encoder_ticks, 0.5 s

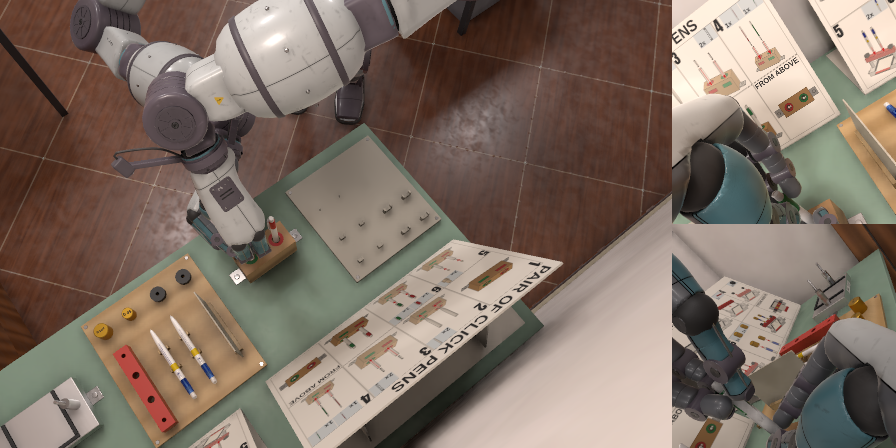R joints 79 28 -51 110 -9 -60 138, 879 24 874, 66 71 -25, 73 -68 0, 0, tips 21 45 153, 24 69 156, 9 55 80. L joints 151 15 -116 82 82 -89 111, 884 31 942, -1 1 -100, -66 -75 0, 0, tips 21 -48 152, 33 -72 154, 9 -65 154. Torso joints 270. Base. Camera 1156 226 1838, -34 -5 -94, -17 99 0
2946,2361,1466,3296,1949,1366,3613,0,21,45,153,24,69,156,9,55,80,3766,2217,726,2975,2979,1035,3314,0,21,-48,152,33,-72,154,9,-65,154,270,0,0,2048

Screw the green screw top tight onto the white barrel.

2946,2360,1466,3296,1949,1366,3613,0,22,52,151,25,62,153,9,54,80,3742,2384,784,3094,2925,1378,2745,0,22,-51,152,33,-70,153,9,-64,153,269,0,0,2048
